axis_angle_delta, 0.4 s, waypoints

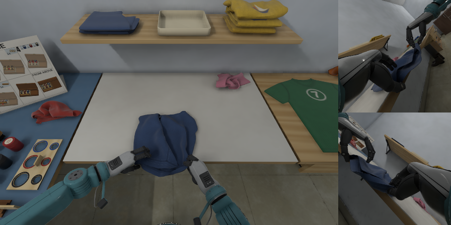R 365 -69 31, 64 30 -71, 64 30 71, 0, tips 15 33 123, 22 47 125, 5 46 124. L 383 104 13, 38 -53 -76, -44 62 -65, 55, tips 15 -12 124, 21 -81 126, 4 -81 126. Base. Head 0 50. Camera 130 0 606, 65 0 -76, 0 -100 0

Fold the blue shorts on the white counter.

right position: 0.0 0.1 0.0; thumb: 0.3 2.0 -0.8; index: -0.4 -1.6 -0.8; middle: 0.0 -0.5 -0.3
left position: 0.0 0.3 0.2; gripper: 3.7; thumb: 0.0 -0.8 0.0; index: 0.0 1.0 0.0; middle: 0.0 1.0 0.0
base: 0.0 0.0 0.0
head: 0.0 -0.1
